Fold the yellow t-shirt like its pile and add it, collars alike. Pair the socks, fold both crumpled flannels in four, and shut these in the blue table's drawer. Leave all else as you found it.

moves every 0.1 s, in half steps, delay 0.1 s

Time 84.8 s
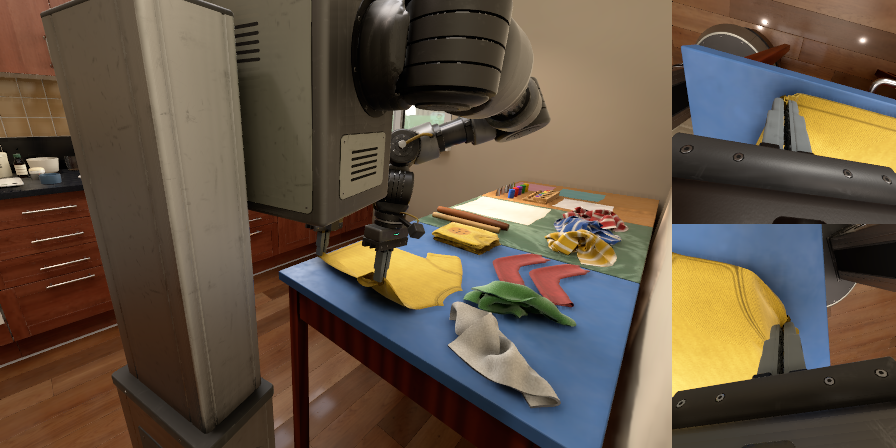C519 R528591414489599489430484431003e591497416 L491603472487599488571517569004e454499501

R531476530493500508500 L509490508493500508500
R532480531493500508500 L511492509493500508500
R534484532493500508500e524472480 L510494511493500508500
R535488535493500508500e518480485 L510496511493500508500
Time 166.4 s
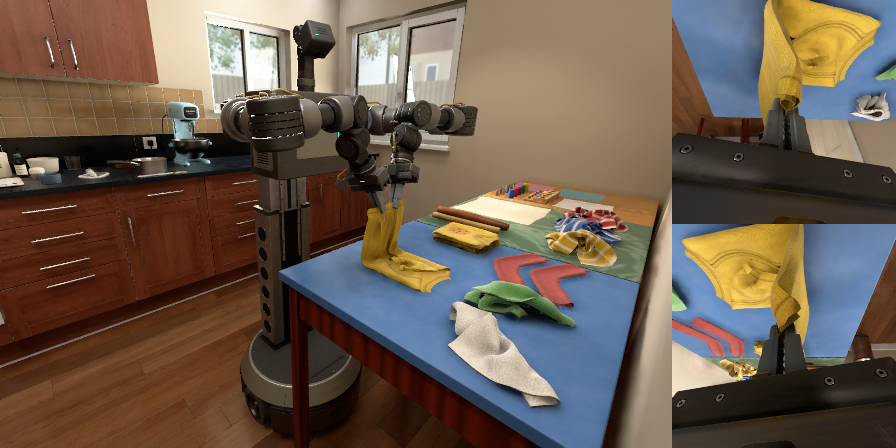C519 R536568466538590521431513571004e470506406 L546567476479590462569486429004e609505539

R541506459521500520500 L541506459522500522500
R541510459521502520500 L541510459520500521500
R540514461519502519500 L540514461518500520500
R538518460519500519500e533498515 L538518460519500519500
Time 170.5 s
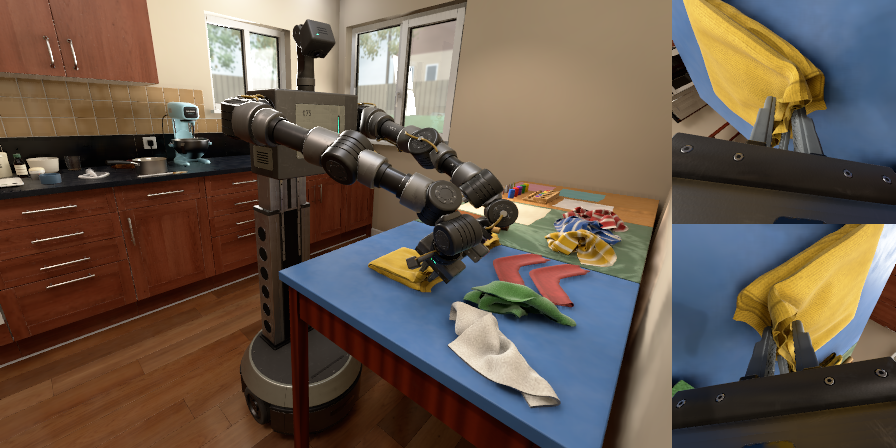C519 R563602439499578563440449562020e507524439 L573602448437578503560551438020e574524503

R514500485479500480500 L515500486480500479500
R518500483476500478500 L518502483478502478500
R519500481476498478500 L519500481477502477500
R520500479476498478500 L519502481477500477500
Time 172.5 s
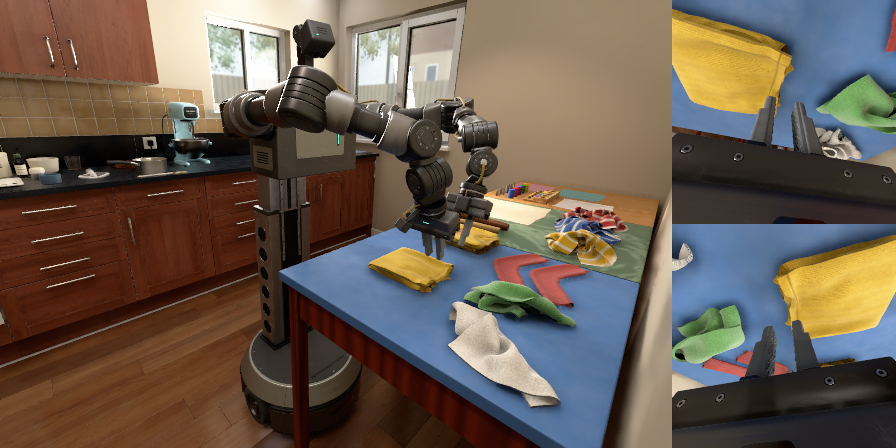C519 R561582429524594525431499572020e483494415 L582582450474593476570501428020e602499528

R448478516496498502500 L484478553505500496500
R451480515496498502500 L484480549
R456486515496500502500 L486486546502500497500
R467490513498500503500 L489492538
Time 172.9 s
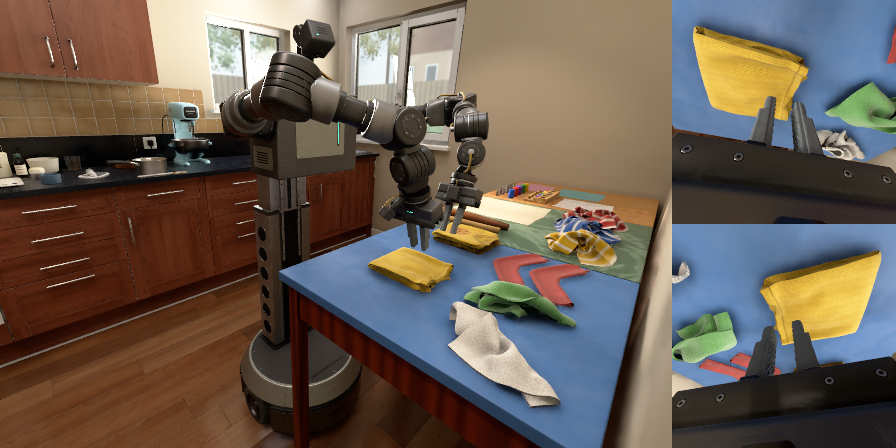C519 R551578432523595523430500572020e476490411 L579578460476595478570501428020e606496535

R475494511 L491494527501500498500
R485498505 L493496515
hold
R498500499
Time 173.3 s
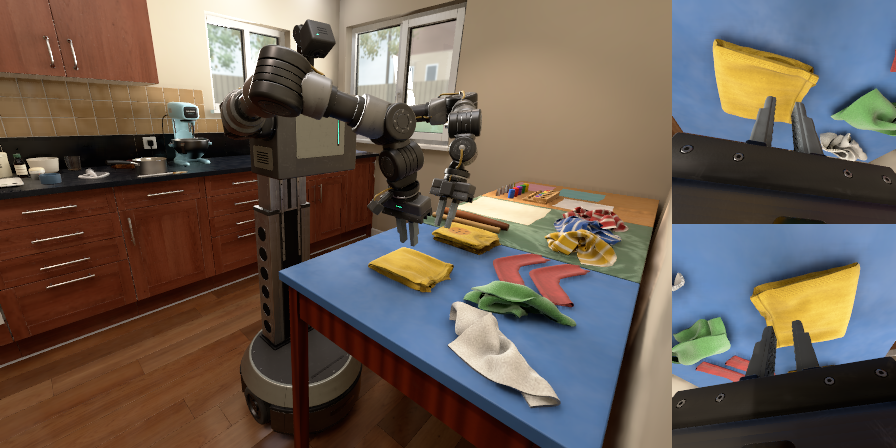C519 R547577433522595522430500572020e474489409 L578577465478595478570500428020e608495538

hold
hold
hold
hold
R501500503 L500500500
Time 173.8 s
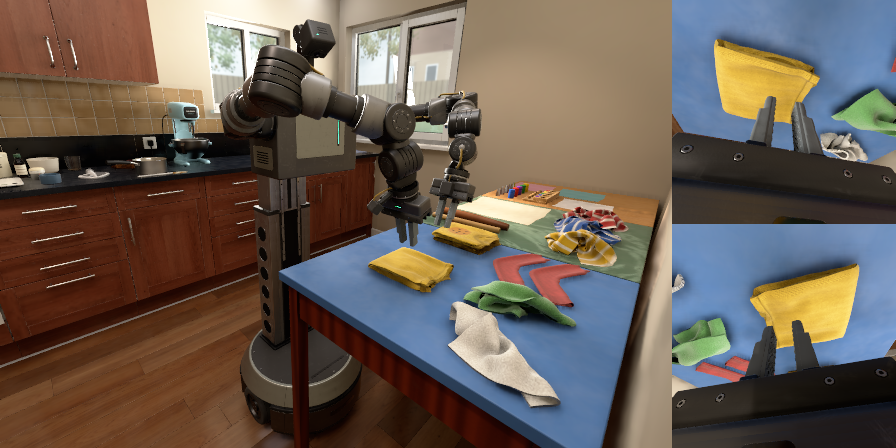C519 R547577433522595522430499572020e474489409 L578577465477595478570500428020e608495538

hold
hold
hold
R500498500
R500492500 L500494500e498486499
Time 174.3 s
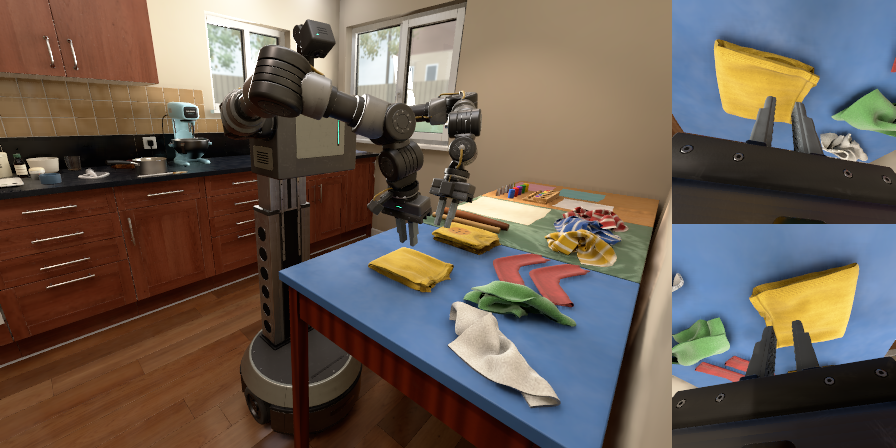C519 R547577434522595522430499572020e474489410 L578577465477595478570500428020e608495538

R500482500e501476503 L500482500e497476498
R500470500e501464503 L500468500e498464499
R499456502e501456503 L499456502e498460499
R499446502e500452500 L499448502e500454500
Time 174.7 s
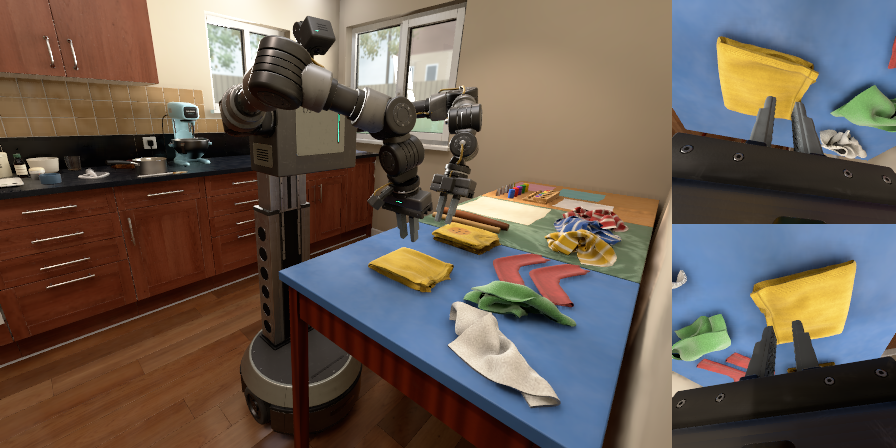C519 R547572434522595522430499572020e474483410 L578571465477595478570500428020e607489538

R500448500e500452500 L499448502e500452500
R500450500e500452500 L500450500e498452499
R500456500e500456500 L500456500e499456497
R500454500e500454500 L500454500e499454497
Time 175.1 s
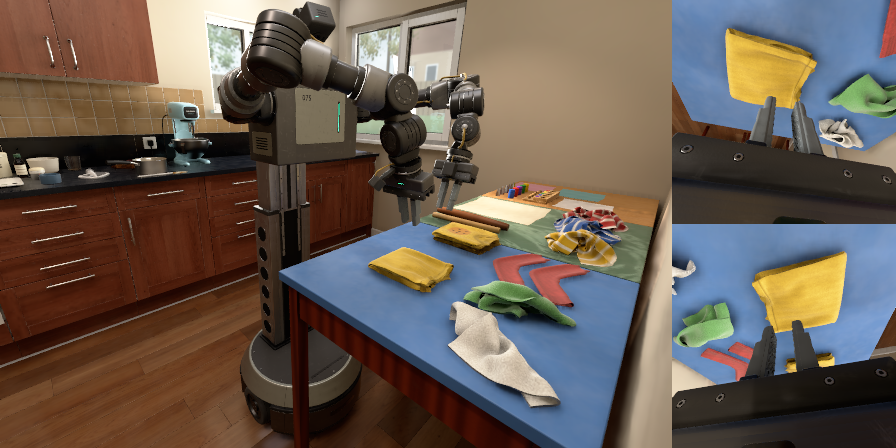C519 R547561434522595522430499572020e474473410 L578561465477595478570500428020e607480538

R500454500e500454500 L500452500e499452497
R500452500e500452500 L500452500e498452499
R499456502e500456500 L499456502e499456497
R499452502e500454500 L499454502e498454499
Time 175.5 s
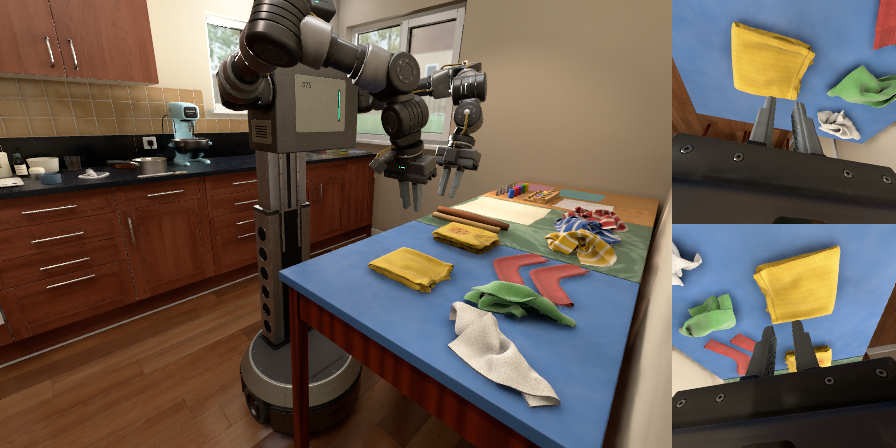C519 R547552434522595522430499572020e474464410 L578552465477595478570500428020e607470538

R500456500e500456500 L500456500e499456497
R500452500e500452500 L500452500e498454499
R500454500e500454500 L500454500e499454497
R500452500e500452500 L500452500e498452499
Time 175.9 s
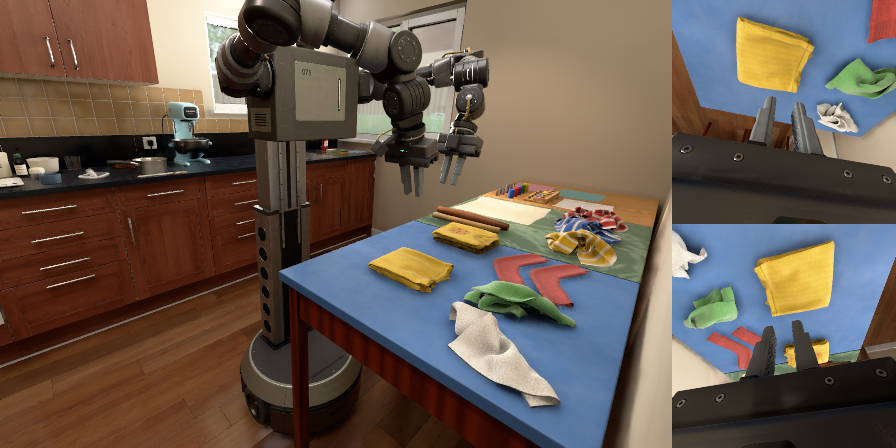C519 R547543434522595522430499572020e474455410 L578543465477595478570500428020e607461538

R500456500e500456500 L499456502e499456497
R500460500e502458501 L500460500e499458497
R500468500e503462499 L500468500e499464497
R500480500 L500480500
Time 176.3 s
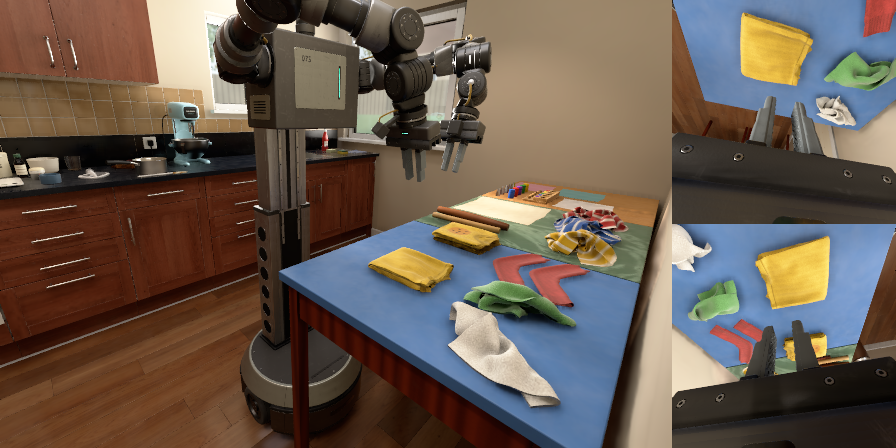C519 R547535434522595522430499572020e474447410 L578535465477595478570500428020e607453538

hold
hold
R500498500
hold
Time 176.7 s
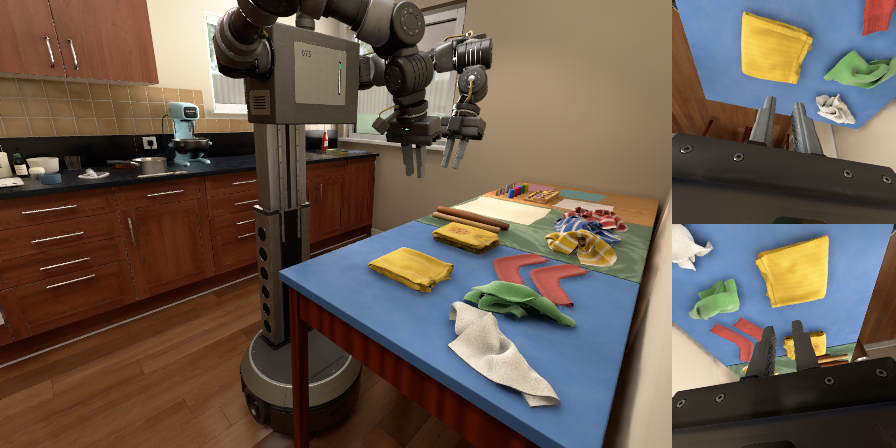C519 R547535434522595522430499572020e474446410 L578534465477595478570500428020e607452538

hold
R484504495498506503530
R468512488496512507500
R448520478494518510500 L500500500
R433526471493524512500
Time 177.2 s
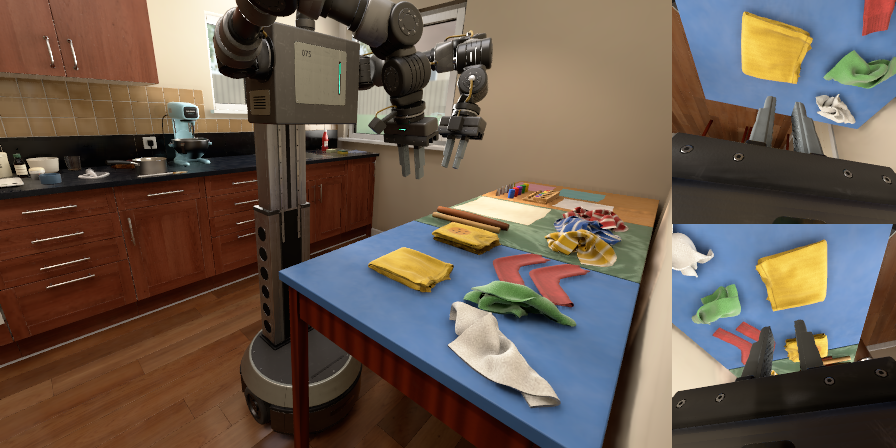C519 R544536432520596519434499575040e471446409 L578534465477595478570500428020e607452538

R423530470492528514500
R421530468492528514500
R421530468491526515500e471504487
R423530470491526515500e474502489
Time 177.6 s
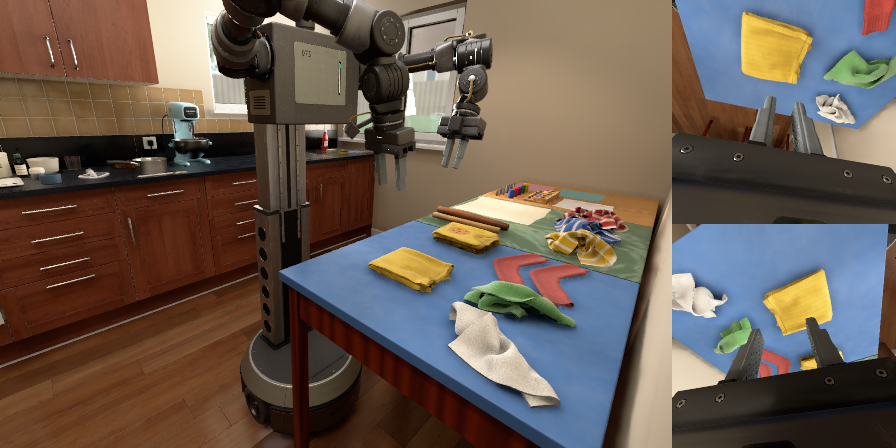C519 R529542426514598511449498586050e464448405 L578534465477595478570500428020e607452538

R424530471491528515500e472506488
R423530472491528515500e468506488
R429526474492524514500
R442520476494520510500
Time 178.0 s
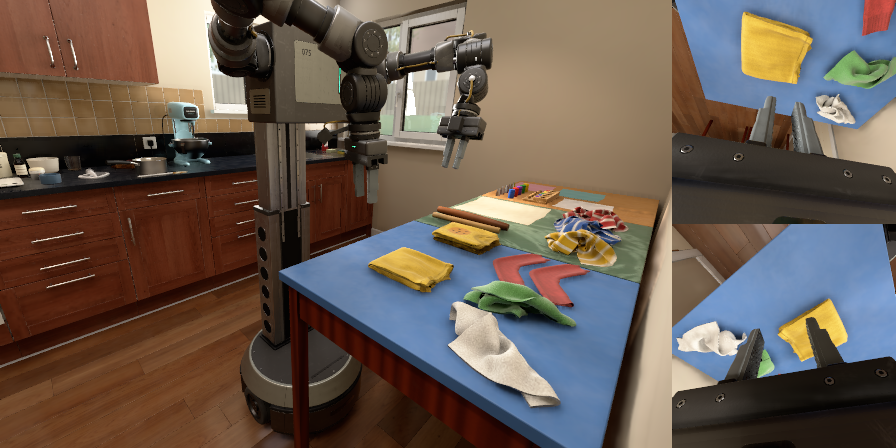C519 R514548421505600503466499594050e458449403 L578535465477595478570500428020e607452538

R455516482495516509500
R468512488496512507500
R483506494
R494502499
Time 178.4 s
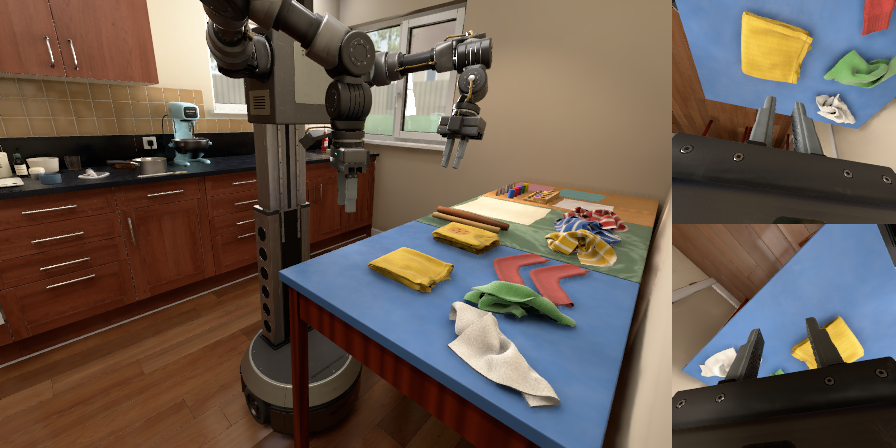C519 R506551417500600499475501597050e455450402 L578534465477595478570500428020e607452538

hold
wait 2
L498500499
L497504493497502501500
L490512482492504502500
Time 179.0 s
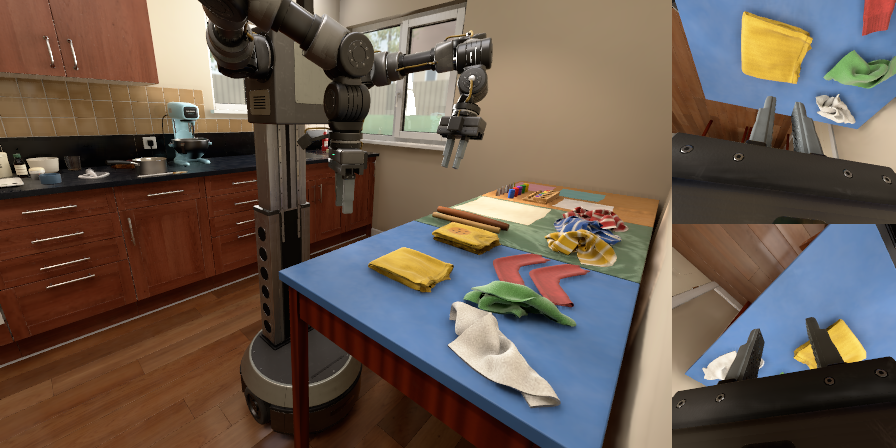C519 R505551417500600499476501597050e455450402 L577534464477595478570500428020e607452538

L484522469485506502500
L476530455477508503500
L471536443470508503500
L466538433462506505500
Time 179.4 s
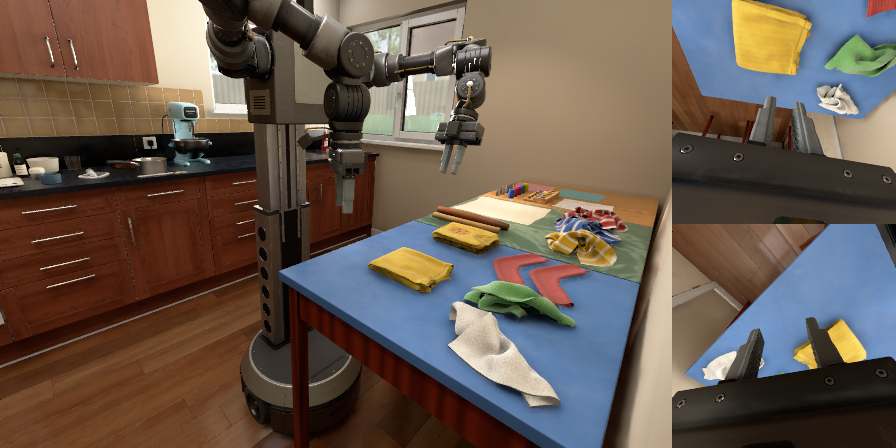C519 R505551417500600499475501597050e455450402 L574539458475592469566493426020e608460537

L463538426456502504500
L467538424451496503500
L474536423450490502500e496612519
L486536426448480501500
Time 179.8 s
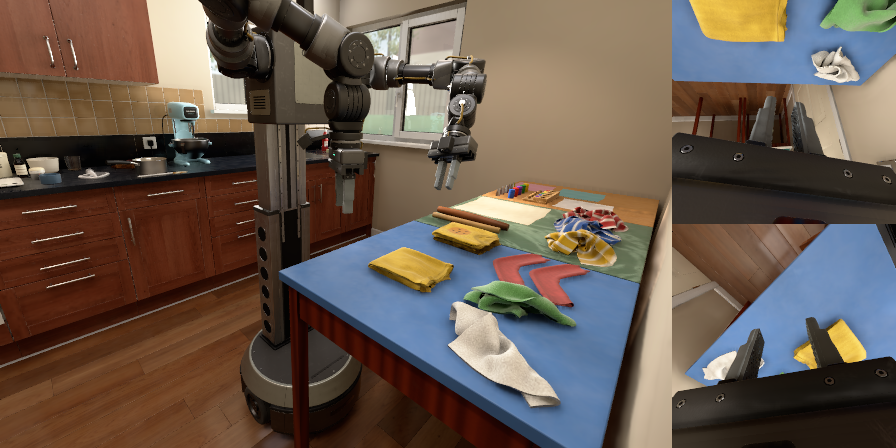C519 R505551417500600499475501597050e455450402 L567547443472578444566473430020e607477538

L502534436450470498500
L522538452455460496500e478622536
L542544474461450495500e469630547
L562556502471442494500e461632556
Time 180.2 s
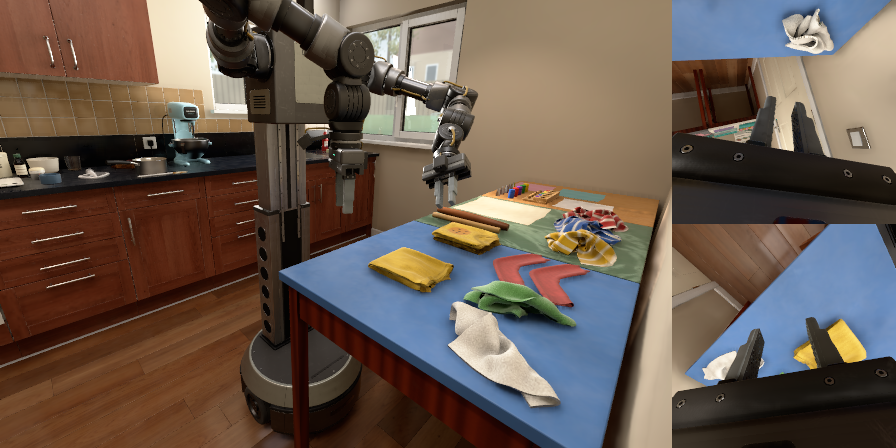C519 R505551417500600499475501597050e455450402 L568554431488557419578455456020e603500544

L577568535481434493500e455624559
L581576556493426496500e444620555
L566568557502420504500e424616533
L536544533509418517500e402606497
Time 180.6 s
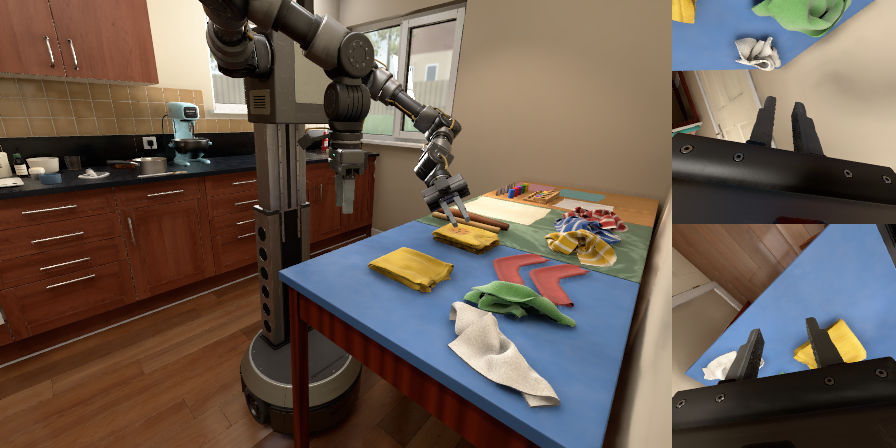C519 R505551417500600499475501597050e455450402 L583567438527549417586449498020e593523554

L500522512514424532500e389588463
L475516503517430541500e385570447
L458522515521438546500e388556446
L447534529526446551500e391544453
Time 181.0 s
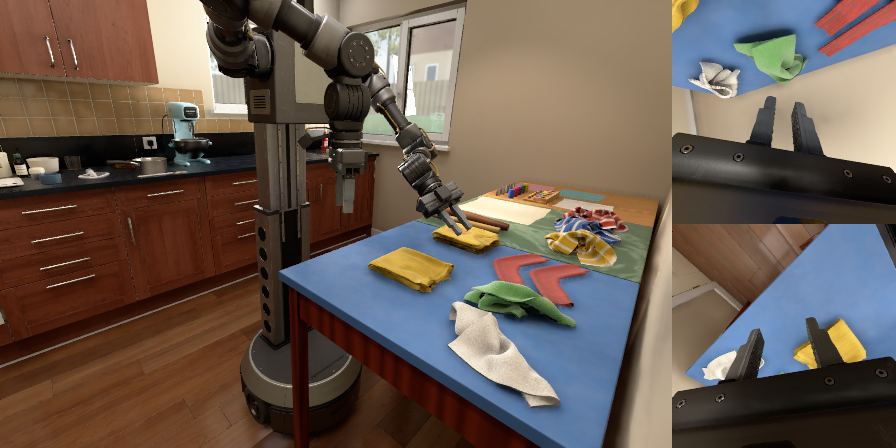C519 R505551417500600499475501597050e455450402 L583572441550565442587466537020e571538546

L437540542526452553500e396534460
L430542546529458553500
L423540547528466550500
L423534542526472546500
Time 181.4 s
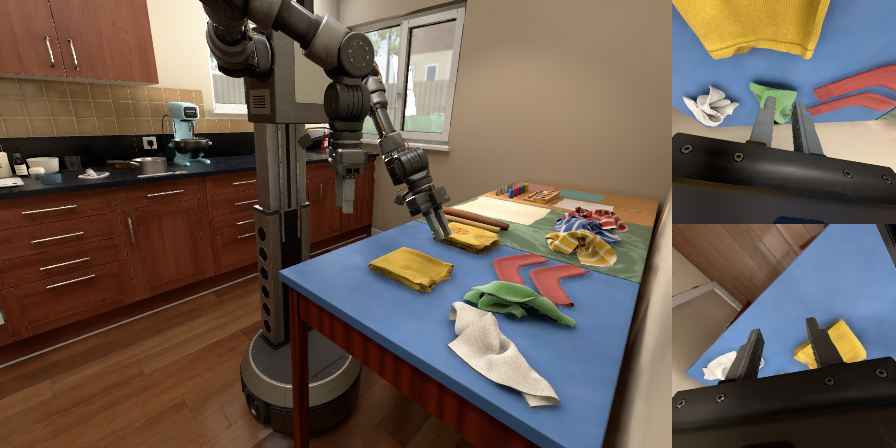C519 R505551417500600499475501597050e455450402 L570580449536588470580487558020e552544540

L428528538522478541500
L439520531519484535500
L455514524515488525500
L472508516510492515500
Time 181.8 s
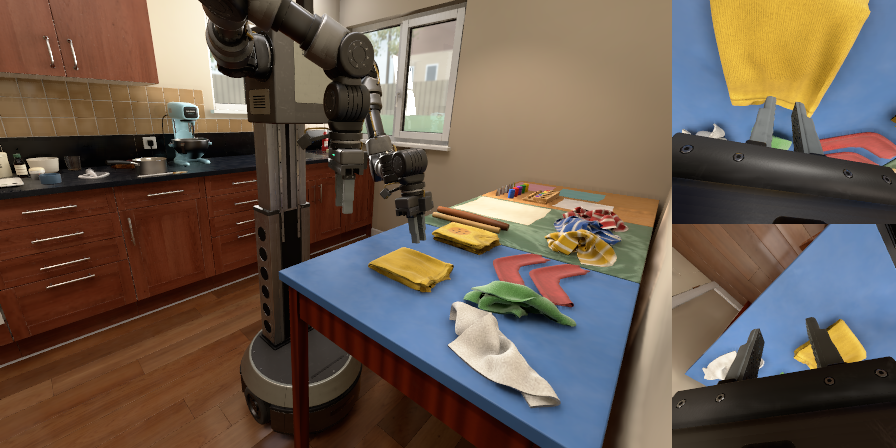C519 R505551417500600499475501597050e455450402 L557585456514598487573499568020e541546538

hold
L496500502
hold
hold
L499508502497500498540
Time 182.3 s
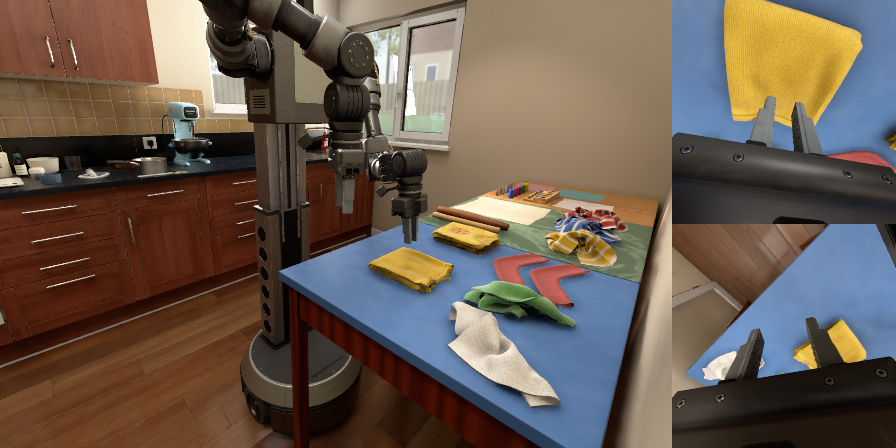C519 R505551417500600499475501597050e455450402 L555586457510599490572500570020e540546537

L498516503493500496540
L497528505491500492540
L500536504488500488540
L501540503487500487540
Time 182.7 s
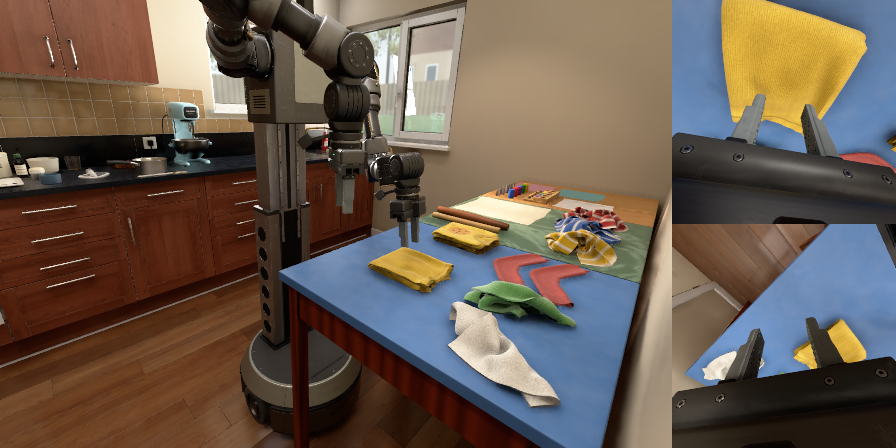C519 R505551417500600499475501597050e455450402 L554590458514598486572500570057e540548542

L501542503488502488500
L501542503492500493500
L500542500496500495500
L498538499498500499500
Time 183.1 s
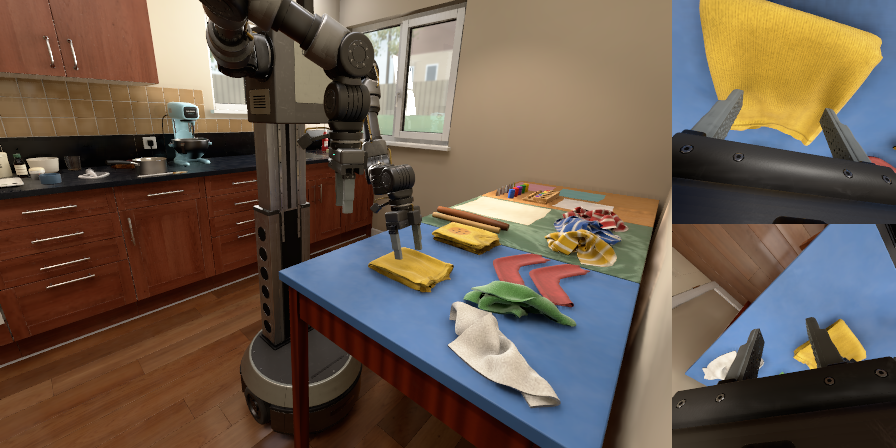C519 R505551417500600499475501597050e455450402 L555598458520596480572500570090e539550546

L498532499
L500524500
L502516501
L501510503
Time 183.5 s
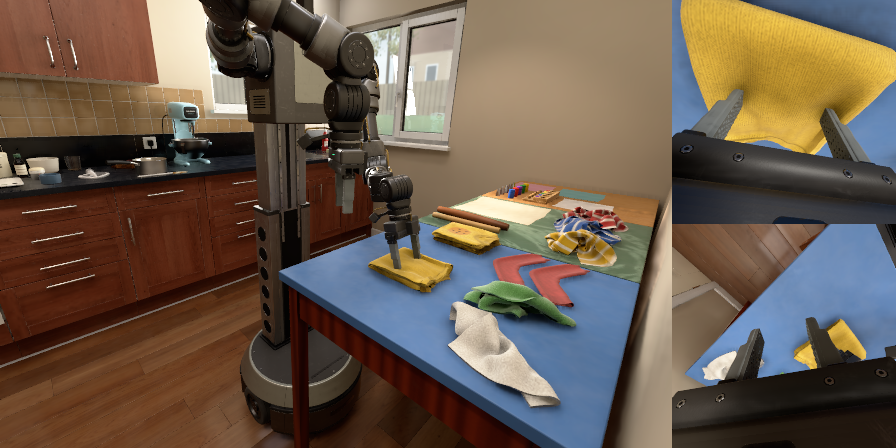C519 R505551417500600499475501597050e455450402 L554604458520596479572500570090e537550546

hold
hold
L500500500
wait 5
L500502500
hold
L500502500
L500502500
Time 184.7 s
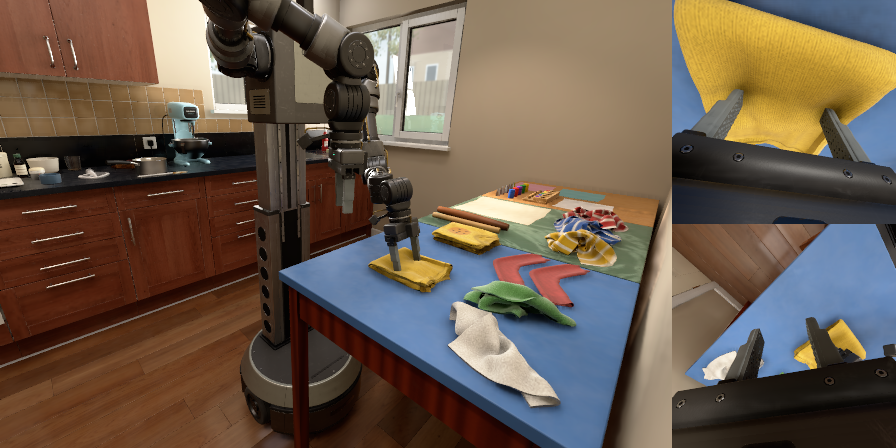C519 R505551417500600499475501597050e455450402 L554605458520596479572500570090e536550546

hold
L500504500
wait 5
L499502506
L495502516
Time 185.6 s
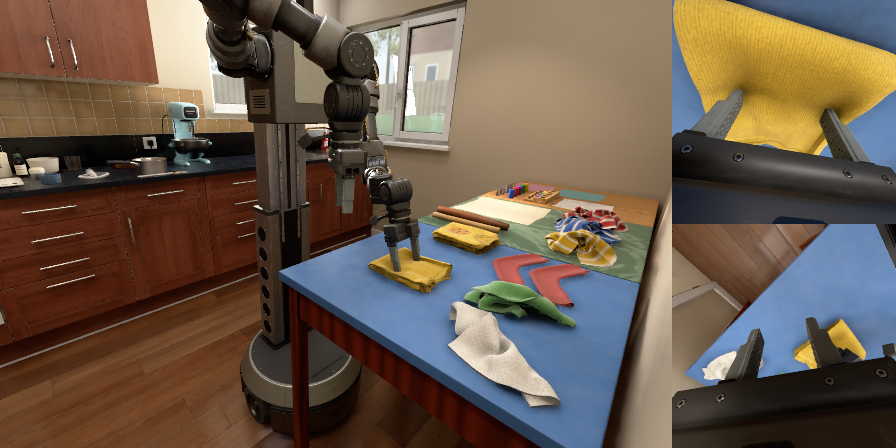C519 R505551417500600499475501597050e455450402 L554605458520596479572500570090e536551546

L491502530
L487502544
L487502553
L485504556
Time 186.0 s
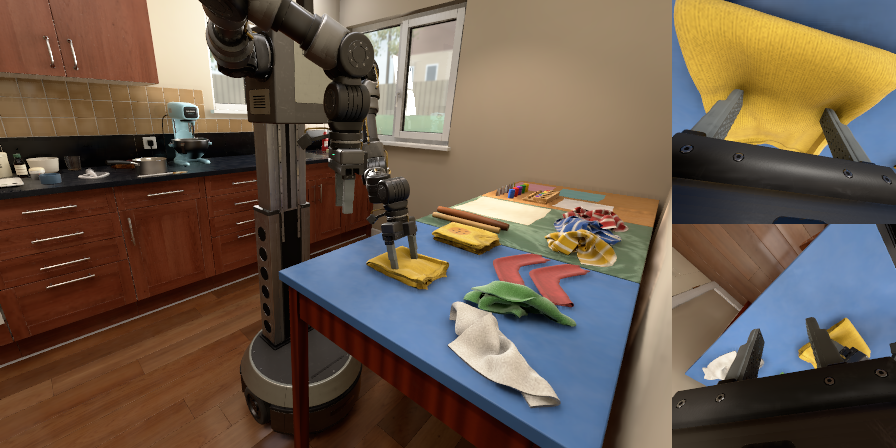C519 R505551417500600499475501597050e455450402 L552605464520596479572500570090e537553553

L486502554
L486502554
L488504554
L490504555
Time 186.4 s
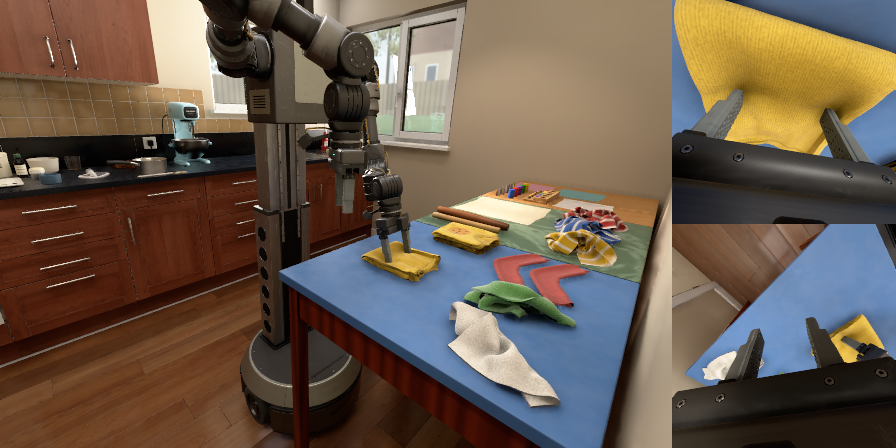C519 R505551417500600499475501597050e455450402 L550605474520596479572500570090e540555563

L489502557
L491502558
L492504556
L493504554
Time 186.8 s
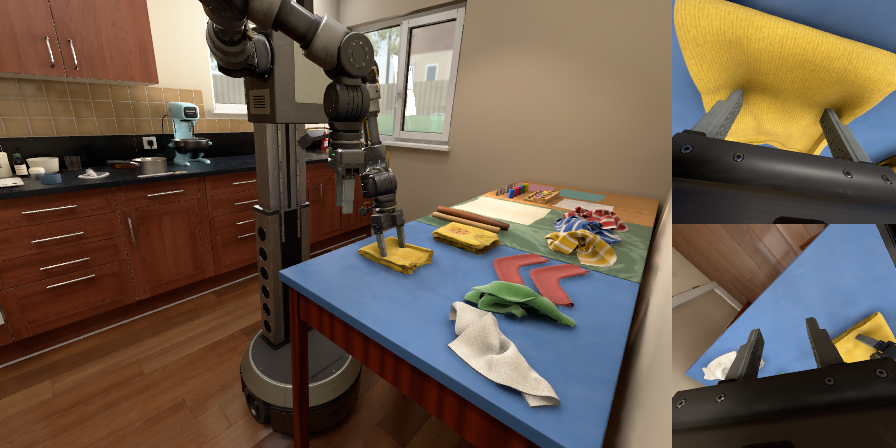C519 R505551417500600499475501597050e455450402 L548605485520596479572500570090e543556573

L492502556
L492502556
L495502555
L496504556
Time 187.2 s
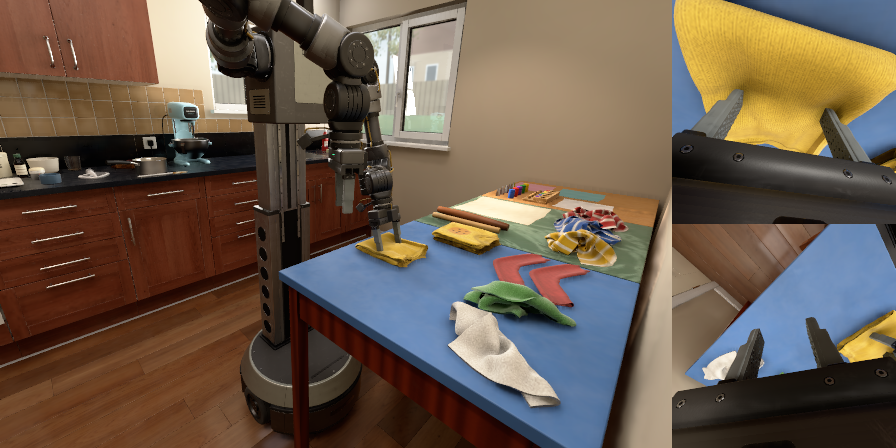C519 R505551417500600499475501597050e455450402 L547605495520596479572500569090e548556582

L498502557
L498502557
L498502557
L498504557
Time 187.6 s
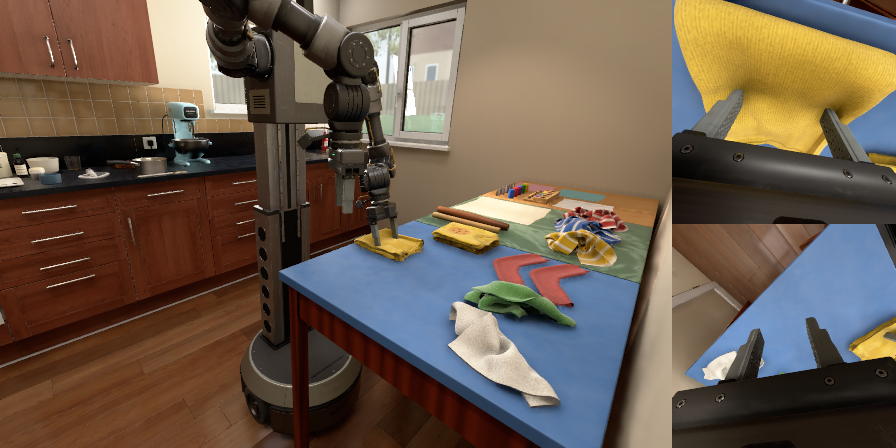C519 R505551417500600499475501597050e455450402 L546605506520596479572500570090e552554592

L501504557
L501502557
L503502558
L503504558
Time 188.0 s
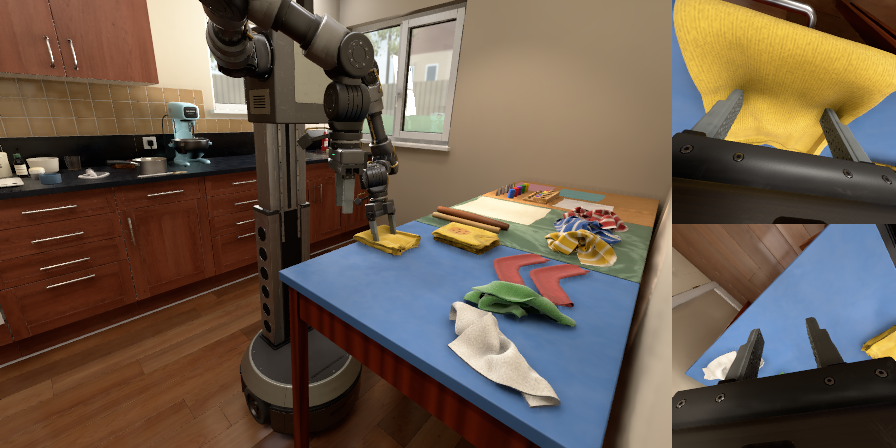C519 R505551417500600499475501597050e455450402 L546605516520596479572500569090e557551601

L505502554
L504502547
L504502540
L503502530
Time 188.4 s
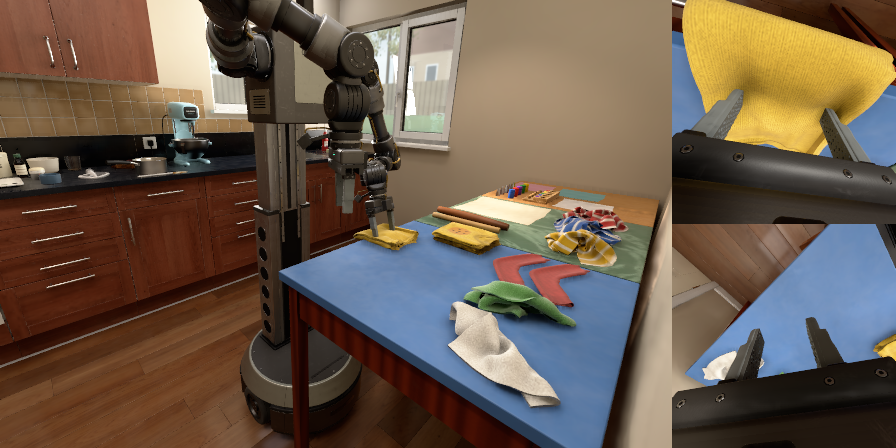C519 R505551417500600499475501597050e455450402 L547606526520596479572500570090e559548609

L502502520
hold
hold
hold
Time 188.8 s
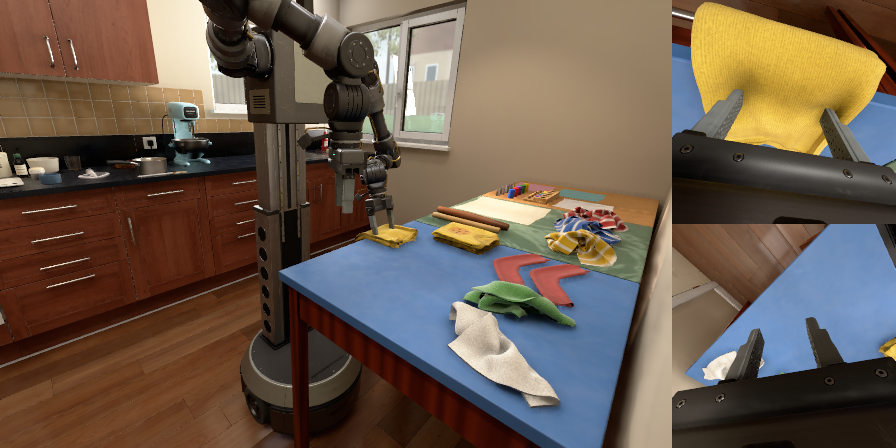C519 R505551417500600499475501597050e455450402 L547606529520596479572500570090e560547611

hold
hold
L499486502
L497468501498500499500
L497452501498504496500
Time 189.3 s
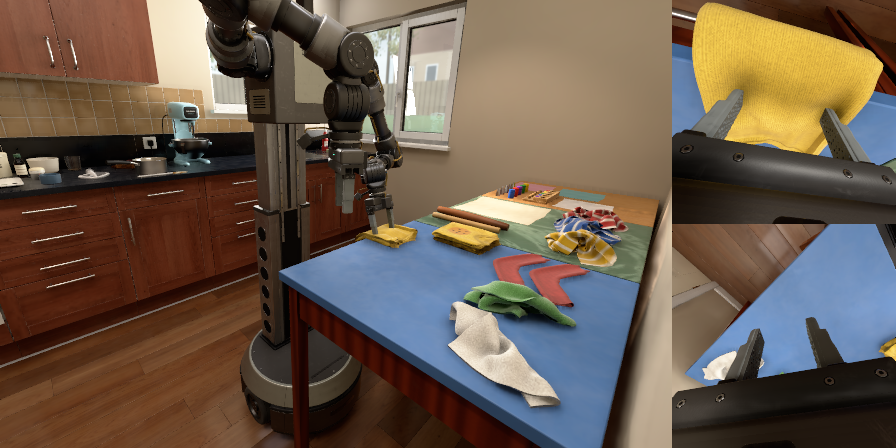C519 R505551417500600499475501597050e455450402 L547603529521595478572500570090e566544609

L498448503498510492500
L497448505498518487500
L496456507498524485500
L491466506499524486500
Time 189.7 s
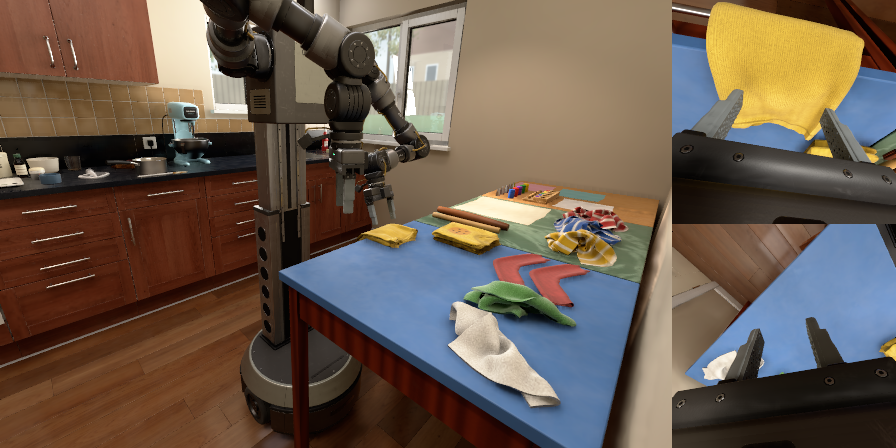C519 R505551417500600499475501597050e455450402 L547593529526593474579495562090e589531595

L493478508500522488500e540468449
L494488506499518490500e525478459
L498494503500512493500e515486472
L497498501500508496500
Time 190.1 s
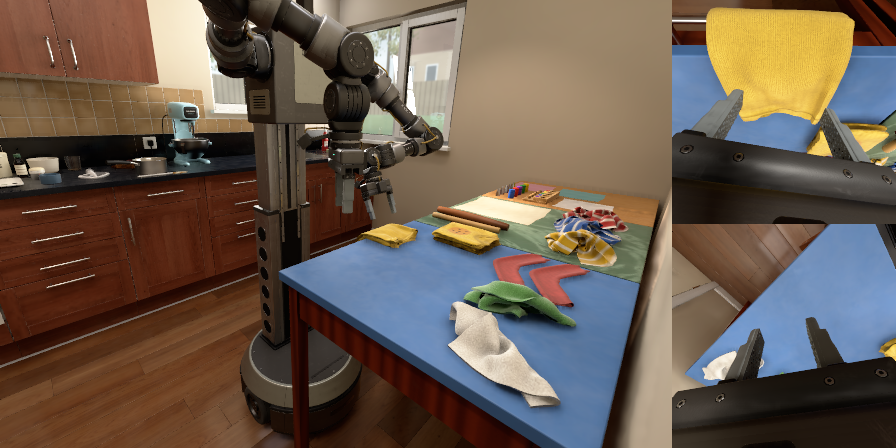C519 R505551417500600499475501597050e455450402 L546590530530591470585490552090e596526586

hold
L499500502
hold
hold
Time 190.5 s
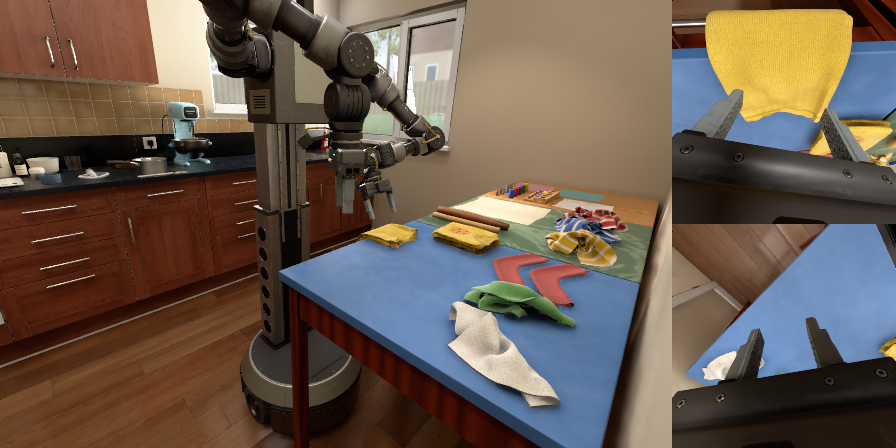C519 R505551417500600499475501597050e455450402 L546590530530591470586489550090e596526585

B496500500
B485500500
B470500500
R493494508500500500500 B456500500
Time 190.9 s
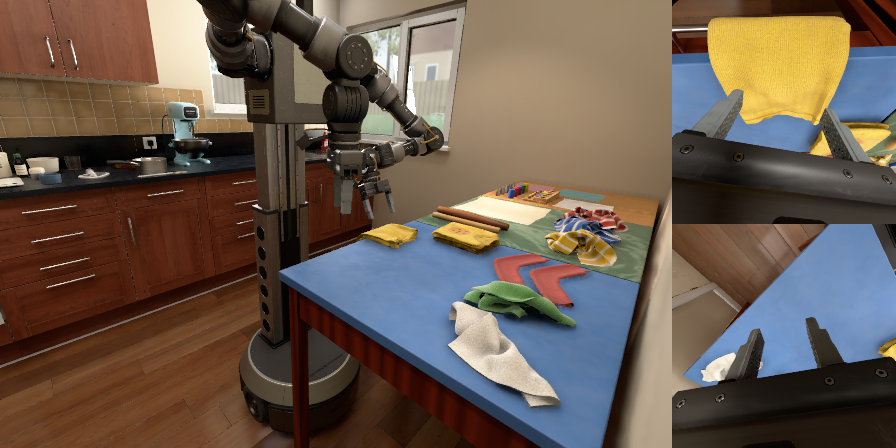C519 R502552420500600500476500597050e451450406 L543591534529591470586489550090e592526590

R489492510 B447500500
B444500500
B446500500
B454500500
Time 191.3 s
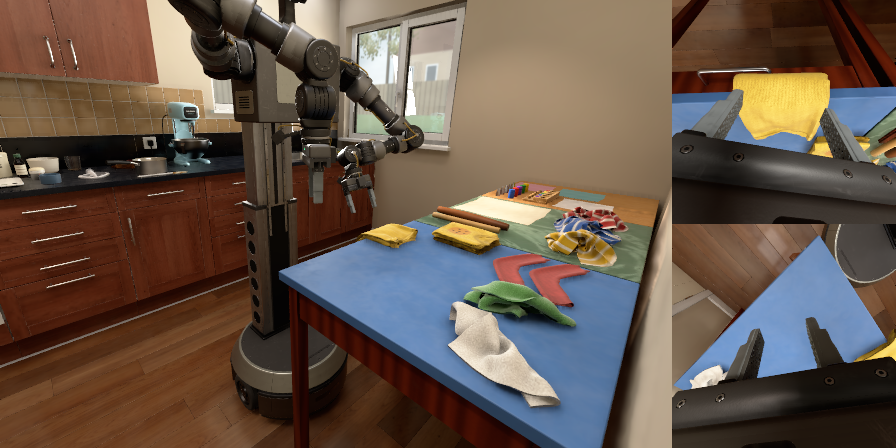C519 R484550439500600499476501597050e435450423 L525590552530590469586489550090e576526606

B467500500
B484500500
hold
hold
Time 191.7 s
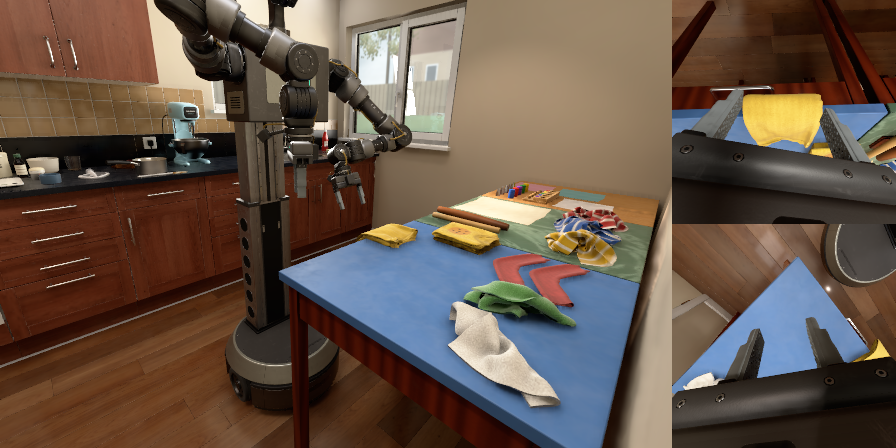C519 R478550445500600499476501597050e429450429 L519590558530590469586489550090e570526612

hold
hold
hold
hold
